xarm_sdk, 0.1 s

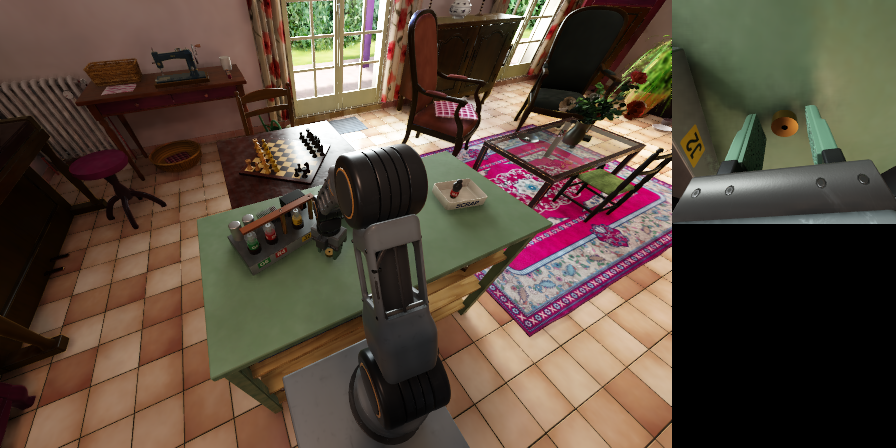R 464 -34 26, 0 0 -100, -81 -58 0, 46. Base. Camera 14 135 652, 63 -27 -72, -39 -92 0
arm.set_servo_cartesian([464.0, -33.8, 26.4, 179.8, -0.1, -54.4])
arm.set_gripper_position(413)
base.move(0.0, 0.0, 0.0)

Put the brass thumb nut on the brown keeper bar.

arm.set_servo_cartesian([464.1, -33.7, 20.3, 179.8, -0.1, -54.4])
